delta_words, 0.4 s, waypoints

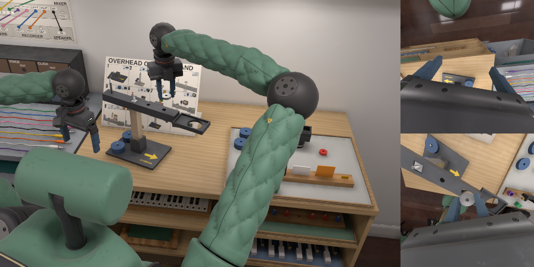R -107 665 1133, 0 100 0, 95 0 32, 32. L -362 729 935, 0 100 0, -89 0 45, 110. Base. Camera 966, 1 59 81, 100 -2 0

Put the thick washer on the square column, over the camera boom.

R left 95 up 1 away 27 ccw 1 close 9 L right 0 B500500500
